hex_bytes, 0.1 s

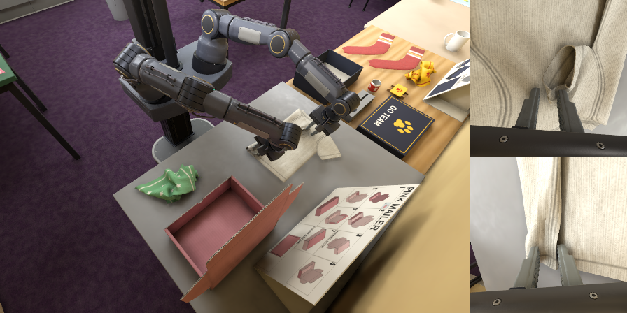R 105 808 564, -34 87 37, 59 50 -63, 22. L 336 809 669, -23 94 25, -65 -34 68, 22. Base. Camera 832, 1 83 55, 100 -2 0

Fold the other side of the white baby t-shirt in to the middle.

7FE80A7EA800800800CBD8007EC7F3800800800CC8800800800
